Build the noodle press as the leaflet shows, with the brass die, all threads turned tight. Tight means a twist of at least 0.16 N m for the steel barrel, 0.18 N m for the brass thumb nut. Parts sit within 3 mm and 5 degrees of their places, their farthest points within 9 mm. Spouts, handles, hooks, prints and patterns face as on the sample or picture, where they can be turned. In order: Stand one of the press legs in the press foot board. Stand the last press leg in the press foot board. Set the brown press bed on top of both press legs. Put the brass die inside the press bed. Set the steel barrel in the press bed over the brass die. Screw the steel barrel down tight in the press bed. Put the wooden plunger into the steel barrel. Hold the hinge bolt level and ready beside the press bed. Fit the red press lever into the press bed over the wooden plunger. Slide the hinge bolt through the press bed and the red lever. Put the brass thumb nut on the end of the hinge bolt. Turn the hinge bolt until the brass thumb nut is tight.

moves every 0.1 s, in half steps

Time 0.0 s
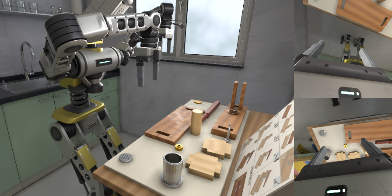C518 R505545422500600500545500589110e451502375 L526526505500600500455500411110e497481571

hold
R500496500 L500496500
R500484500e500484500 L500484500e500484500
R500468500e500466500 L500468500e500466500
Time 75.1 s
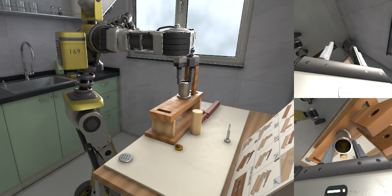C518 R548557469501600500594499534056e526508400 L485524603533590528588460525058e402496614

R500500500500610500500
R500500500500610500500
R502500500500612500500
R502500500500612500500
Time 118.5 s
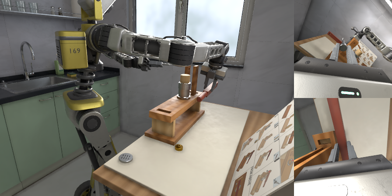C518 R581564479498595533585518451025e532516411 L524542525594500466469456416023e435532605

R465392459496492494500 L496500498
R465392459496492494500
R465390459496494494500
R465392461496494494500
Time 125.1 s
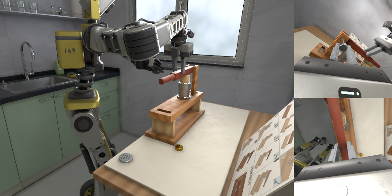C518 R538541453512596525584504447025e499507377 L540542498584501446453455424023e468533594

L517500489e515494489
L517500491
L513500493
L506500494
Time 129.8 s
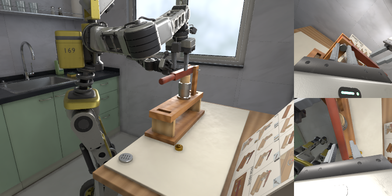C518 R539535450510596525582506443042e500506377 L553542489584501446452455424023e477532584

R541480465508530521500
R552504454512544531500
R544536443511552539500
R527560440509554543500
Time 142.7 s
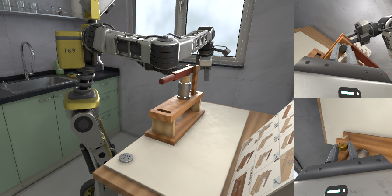C518 R575548472525589539468545417029e517515395 L553542489584501446452456424023e477532584

R500460552521542512500
R487480533512522507500
R489494515
R496498504
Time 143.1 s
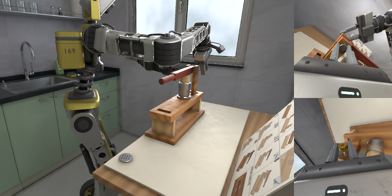C518 R573544478527587542454550427029e519513397 L553542489584501446452456424023e477532584

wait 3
R498500500
R496500502
R494500506
R494500506500502498500
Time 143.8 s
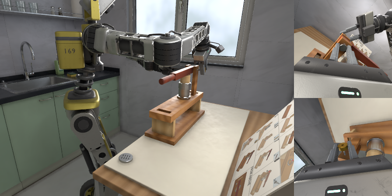C518 R573544479527587542454550426029e519513397 L553542489584501446452456424023e477532584

R494498506
R494498504
R494500506
R492500505
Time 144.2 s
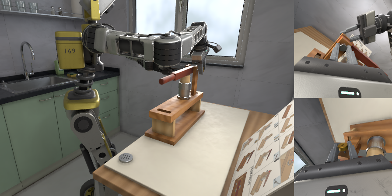C518 R571544480528587541454550427029e519513397 L553542489584501446452456424023e477532584

R489500507
R492498505
R492498505
R494498504
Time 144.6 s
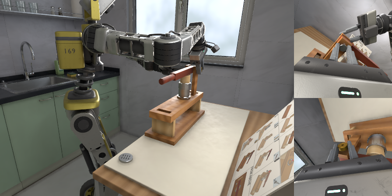C518 R569544481528587541454550427029e519513398 L553542489584501446452456424023e477532584

R496498504
hold
R500500500 L500500500
R500498500
hold
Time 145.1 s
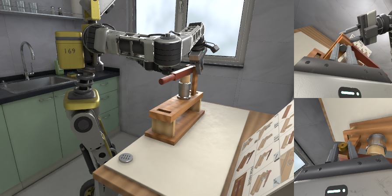C518 R569544481528587541454550427029e519513397 L553542489584501446452456424023e477532584

hold
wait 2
L500500500515500489500
L500500500536500477500
L502500500561500463500e520448500
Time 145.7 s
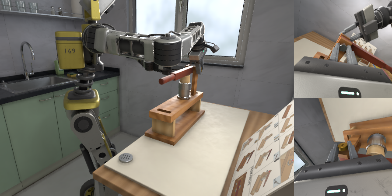C518 R569544481528587542454550427029e519513398 L553542490584501446448476418023e478530584

R500498500 L502500502580500450500
L502500502591502443500e527424490
L502498502593502441500
L502498502595500441500e524424478
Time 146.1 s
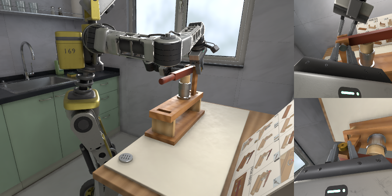C518 R569544481528587542453550427029e519513398 L553542490584500446455553429023e483515582

Re500500500 L502498502593500441500e522422470
L502496502593500443500
L502496502593500443500
L502496502593500441500e508464479
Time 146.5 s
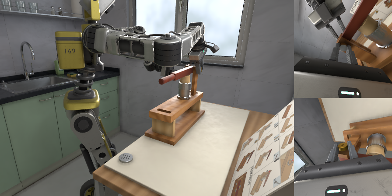C518 R569544481528587542453550427029e519514398 L553542490585500447491598485023e488500575

L502496500595500441500e500488498
L500496500595500441500e500498500
L500496500593502441500e500496500
L500496500593502441500e498500506
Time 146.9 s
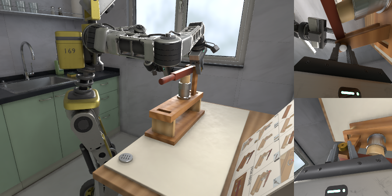C518 R569544481528587542454550427029e519513398 L553542490584500446533579552023e488498574

L500496500593500441500e500504500
R500498500 L500496500593500441500e500502500
L500496500593500439500e500502500
L500498500593500439500e500500500
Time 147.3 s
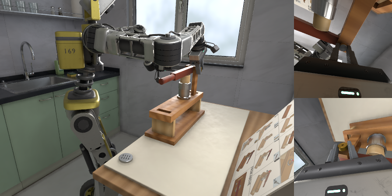C518 R569544481528587542454550427029e519514398 L553541490584500446554508584023e488498574

L500498498595500439500e500502502
L498498498595500441500e500500500
L498498498593502441500e500494498
R500498500 L498500498593502441500e500498500
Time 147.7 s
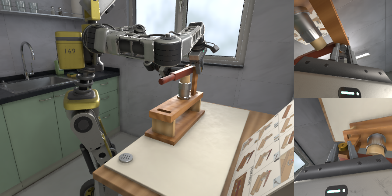C518 R569544481528587542453550427029e519514398 L553541489584500446539431561023e488498573

L500500500589502443500e500500500
L500500500570502455500e500506502
L500500500546500471500e500500500
L500500500523500486500
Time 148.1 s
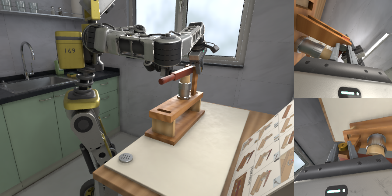C518 R569544481528587542454550427029e519513398 L553542489584500446515404523023e488498573

L500498500508500495515
hold
hold
hold
L498502500498500504500
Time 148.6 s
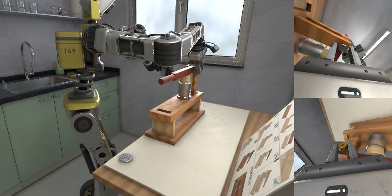C518 R569544481528587542454550427029e519513398 L553541489584500446514403521038e488497573

L500502500485500511500
L500500500466500519500
L500500500443500536500
L500500500422500550500
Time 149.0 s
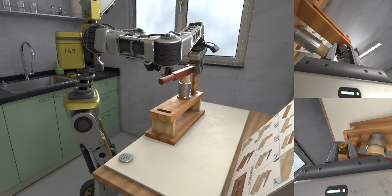C518 R569544481528587542454550427029e519513398 L553541489584500446528415544038e487503577

R500498500500500500500 L500500502411500555500
L500500502409500557500
L500498500409500557500
L500500500409500557500e477568514
